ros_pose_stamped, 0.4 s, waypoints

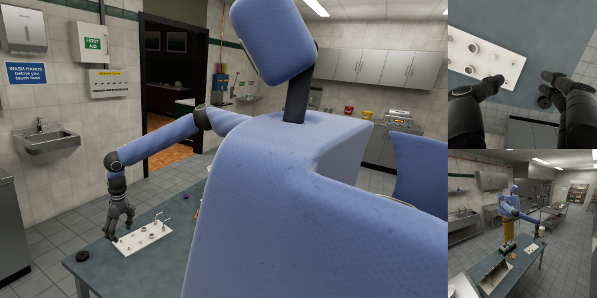R 808 -15 133, -1 0 -100, -33 94 0, 70, tips 0 -47 177, 15 45 178, -15 45 178. Base. Camera -133 421 921, 60 -72 -34, -75 -66 8
pose: {position: {x: 0.8084, y: -0.0148, z: 0.1328}, orientation: {x: 0.166, y: -0.986, z: 0.001, w: 0.007}}
gripper: {position: 0.0697}
thumb: {thumb_x: 0.0000, thumb_y: -0.0471, thumb_z: 0.1769}
index: {index_x: 0.0152, index_y: 0.0452, index_z: 0.1780}
middle: {middle_x: -0.0152, middle_y: 0.0450, middle_z: 0.1781}
base: {forward: 0.0000, left: 0.0000, turn_left: 0.000}

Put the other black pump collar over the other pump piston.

pose: {position: {x: 0.8786, y: 0.0817, z: 0.0906}, orientation: {x: 0.387, y: -0.922, z: -0.001, w: 0.002}}
gripper: {position: 0.0700}
thumb: {thumb_x: 0.0000, thumb_y: -0.0472, thumb_z: 0.1770}
index: {index_x: 0.0152, index_y: 0.0458, index_z: 0.1786}
middle: {middle_x: -0.0152, middle_y: 0.0454, middle_z: 0.1781}
base: {forward: 0.0000, left: 0.0000, turn_left: -0.001}
